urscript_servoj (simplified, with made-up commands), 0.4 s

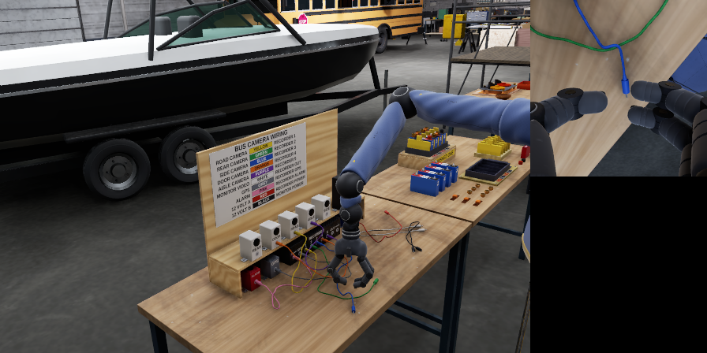R joints 94 45 -123 111 -54 -4 -25, 654 -239 87, -2 14 -99, -100 5 3, 22, tips 0 -23 158, 15 22 160, -15 21 160. Torso joints 908. Base. Camera 553 1134 1012, 26 -90 -35, -97 -26 -5
servoj([1.6353, 0.7917, -2.1535, 1.9404, -0.9348, -0.0628, -0.4299])
rq_move(218)
set_thumb([0.000, -0.023, 0.158])
set_index([0.015, 0.022, 0.160])
set_middle([-0.015, 0.021, 0.160])
set_torso([0.908])
set_base([0.000, 0.000, 0.0000])

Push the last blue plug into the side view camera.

servoj([1.6027, 0.7186, -2.1614, 1.9354, -0.9262, -0.0729, -0.5567])
rq_move(217)
set_thumb([0.000, -0.024, 0.158])
set_middle([-0.015, 0.022, 0.160])
set_base([0.000, 0.000, -0.0006])
